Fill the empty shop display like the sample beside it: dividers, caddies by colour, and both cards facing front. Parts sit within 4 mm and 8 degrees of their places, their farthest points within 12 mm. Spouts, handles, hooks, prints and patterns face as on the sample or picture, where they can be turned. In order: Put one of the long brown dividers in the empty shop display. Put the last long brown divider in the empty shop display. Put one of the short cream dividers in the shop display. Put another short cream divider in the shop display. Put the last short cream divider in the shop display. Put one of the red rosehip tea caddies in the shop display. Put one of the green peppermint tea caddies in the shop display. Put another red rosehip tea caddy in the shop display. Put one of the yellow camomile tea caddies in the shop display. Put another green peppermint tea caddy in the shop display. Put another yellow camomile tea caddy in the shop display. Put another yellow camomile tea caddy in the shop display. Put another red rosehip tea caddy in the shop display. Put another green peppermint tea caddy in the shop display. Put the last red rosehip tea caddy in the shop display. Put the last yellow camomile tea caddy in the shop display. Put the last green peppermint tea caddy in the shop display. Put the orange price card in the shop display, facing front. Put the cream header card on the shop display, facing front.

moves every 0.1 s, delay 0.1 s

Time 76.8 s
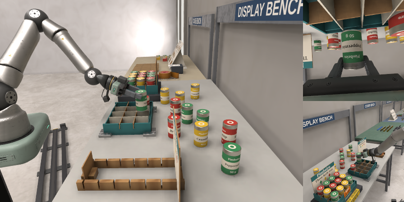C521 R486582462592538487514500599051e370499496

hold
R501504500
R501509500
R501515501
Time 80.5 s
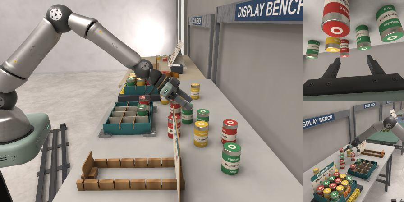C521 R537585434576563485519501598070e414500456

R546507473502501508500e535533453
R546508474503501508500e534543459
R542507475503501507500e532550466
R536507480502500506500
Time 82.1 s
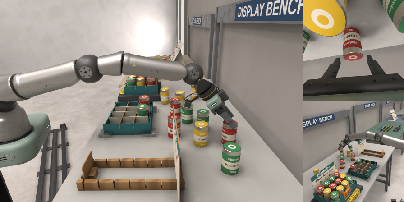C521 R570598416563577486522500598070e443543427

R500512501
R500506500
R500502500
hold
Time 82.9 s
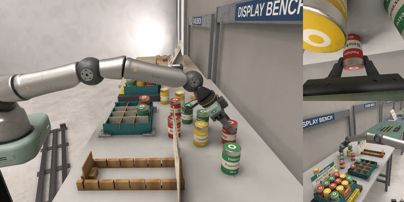C521 R570603416563576486522500598051e443545427

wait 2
R500495500
R499489501
R495479503
R490470505
R484461508
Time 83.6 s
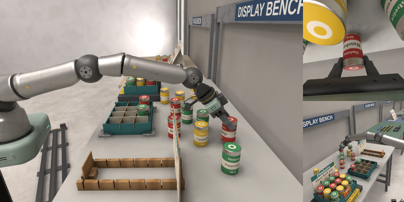C521 R569598416563577486522500598051e442541427

R478458511
R472460514
R468466516
R464476520
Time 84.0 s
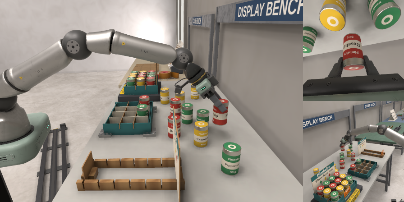C521 R559581420563576486522500598051e433519430

R460486522
R456494522
R454499523
R453502525
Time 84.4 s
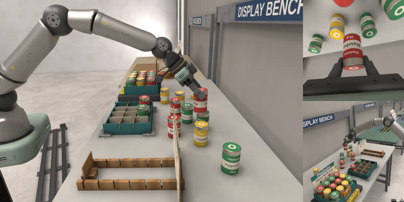C521 R542573429563576486522500598051e419500436

R453502525
R453502524
R453502524e466481523
R453502525
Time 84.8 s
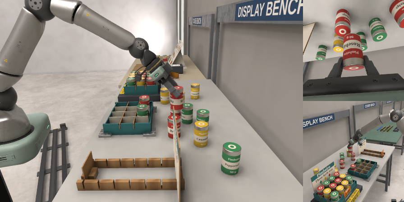C521 R520574439563576486522500598051e403487444

R453502525
R454502524
R454502525
R454502525
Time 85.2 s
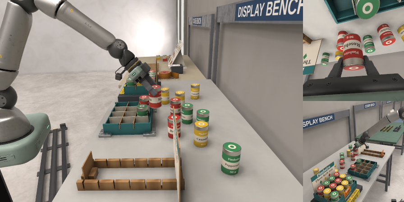C521 R499575449563576486522500598051e387480452

R454502524
R459503521
R466503518
R476503513
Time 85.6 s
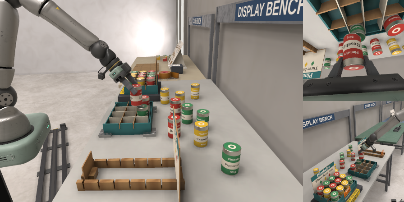C521 R479576459563576486522500598051e371476454

R486502508
R494501503
hold
hold
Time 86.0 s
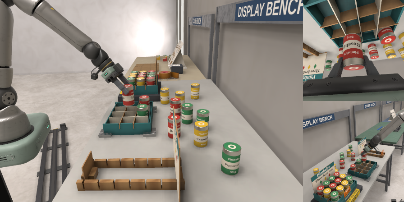C521 R471577463563576486522500598051e366475454

hold
R500506501
R500514501e504506519
R500523501
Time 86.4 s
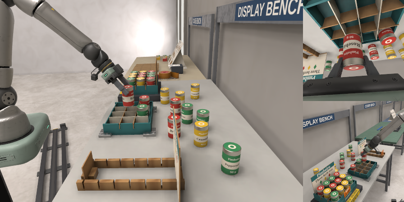C521 R471579463563577486522500598051e367475455

R500530500
R500531500
R500528500
R499527500
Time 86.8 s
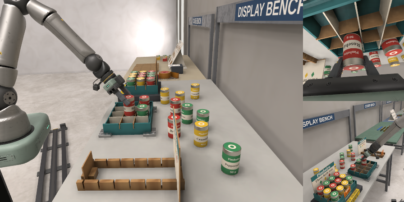C521 R472591463563576486522500598051e370482471

R500526500
R500518500
R500510499
R499505499
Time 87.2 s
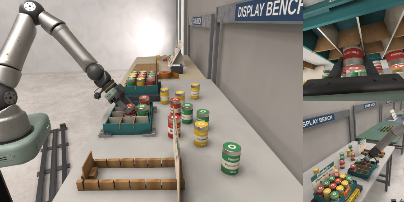C521 R472601463563576486522500598051e372491486

hold
hold
hold
R500500501500500500510
R500500500500500500508
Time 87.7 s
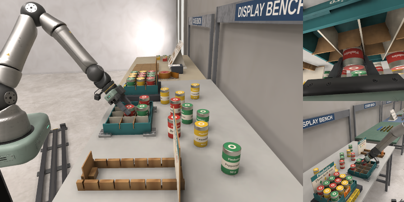C521 R471602463563576486522500598051e373493488

R500499500
R500495500
R500490500
R500480500
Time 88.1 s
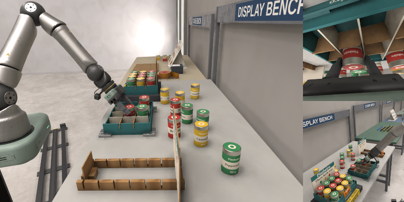C521 R471601463563576486522500598059e372492487

R501471501
R505467503
R511468507499498499500
R519476514499496497500
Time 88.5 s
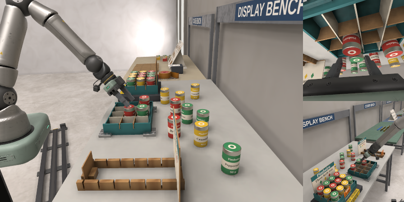C521 R472589464563576486522500598059e371481470

R526486521499495496511
R533496526499494495500
R537501528499493494500
R539503530500492494500
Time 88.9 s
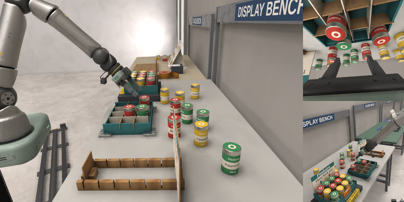C521 R483582472568572490515500599070e374482469

R539503530500492494500
R538502529500493494500
R538502531500493494500
R538502530500492494500
